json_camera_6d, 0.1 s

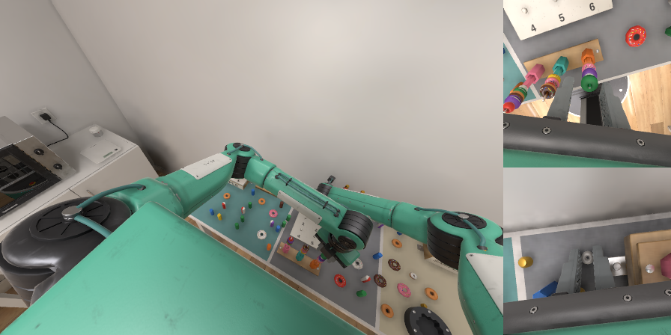R 346 165 889, 21 27 94, 89 34 -30, 15. L 250 291 568, 1 67 74, 54 62 -56, 33. Base. Camera 791, 0 -67 -75
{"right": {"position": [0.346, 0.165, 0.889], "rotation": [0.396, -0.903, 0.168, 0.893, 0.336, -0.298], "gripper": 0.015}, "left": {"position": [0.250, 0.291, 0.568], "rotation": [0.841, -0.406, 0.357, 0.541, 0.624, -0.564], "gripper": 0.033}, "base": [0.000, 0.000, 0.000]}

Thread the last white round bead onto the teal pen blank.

{"right": {"position": [0.346, 0.166, 0.891], "rotation": [0.397, -0.902, 0.171, 0.893, 0.337, -0.297], "gripper": 0.009}, "left": {"position": [0.236, 0.252, 0.569], "rotation": [0.841, -0.405, 0.358, 0.541, 0.625, -0.563], "gripper": 0.033}, "base": [0.000, 0.000, 0.000]}
